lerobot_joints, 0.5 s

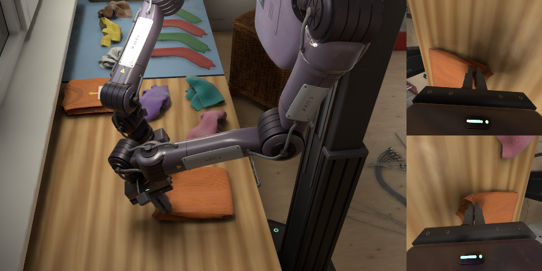R joints 64 2 -119 54 -65 15 57, 368 -44 808, -41 1 -91, -91 2 41, 3. L joints 7 -8 -6 68 -23 -101 -59, 378 101 806, -41 0 -91, 91 -2 -41, 7. Torso joints 890. Base. Camera 424 882 1717, -13 -75 -65, -99 15 3
{"right_j1.pos": 64.2, "right_j2.pos": 2.3, "right_j3.pos": -118.7, "right_j4.pos": 53.7, "right_j5.pos": -64.7, "right_j6.pos": 15.3, "right_j7.pos": 56.6, "right_grip.pos": 3, "left_j1.pos": 7.1, "left_j2.pos": -8.1, "left_j3.pos": -5.6, "left_j4.pos": 68.3, "left_j5.pos": -23.2, "left_j6.pos": -101.0, "left_j7.pos": -59.2, "left_grip.pos": 6, "t1.pos": 889.7, "forward.pos": 0.0, "left.pos": 0.0, "turn_left.pos": 0.0}

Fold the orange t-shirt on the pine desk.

{"right_j1.pos": 70.7, "right_j2.pos": 11.2, "right_j3.pos": -114.6, "right_j4.pos": 75.7, "right_j5.pos": -65.7, "right_j6.pos": 6.4, "right_j7.pos": 67.0, "right_grip.pos": 0, "left_j1.pos": -0.7, "left_j2.pos": -9.2, "left_j3.pos": -5.8, "left_j4.pos": 85.6, "left_j5.pos": -25.0, "left_j6.pos": -106.8, "left_j7.pos": -58.4, "left_grip.pos": 7, "t1.pos": 890.0, "forward.pos": 0.0, "left.pos": -0.1, "turn_left.pos": 0.0}
